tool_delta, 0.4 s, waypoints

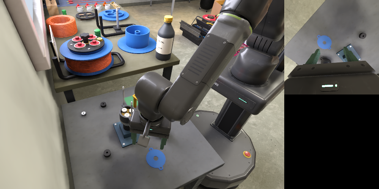R 41 494 299, 0 100 0, -98 0 17, 79. Base. Camera 1265, 3 69 73, 100 -4 0

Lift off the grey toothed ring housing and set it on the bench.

R465557435500500501500
